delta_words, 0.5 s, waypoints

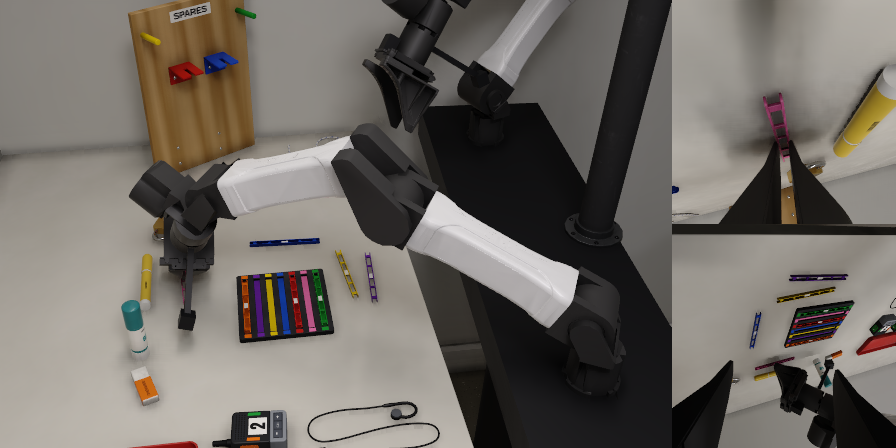R 109 606 1098, -46 76 -46, 23 -40 -89, 75. L -245 781 925, -28 73 62, -96 -18 -22, 8. Camera 1578, 0 59 80, 100 0 0

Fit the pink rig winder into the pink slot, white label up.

R right 0 L right 9 up 27 near 3 tipaway 0 close 5
